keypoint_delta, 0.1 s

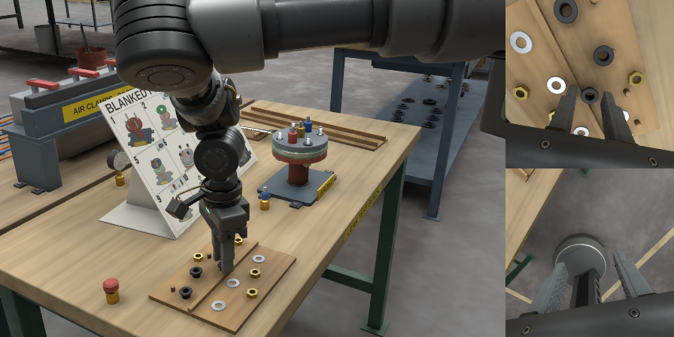R 553 223 1174, 0 100 0, 94 0 35, 57. L -52 510 707, 0 100 0, -41 0 91, 30. Base. Camera 541, 0 42 91, 100 0 0

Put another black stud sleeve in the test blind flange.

R500500500 L501500499501501496498501504 B500500500
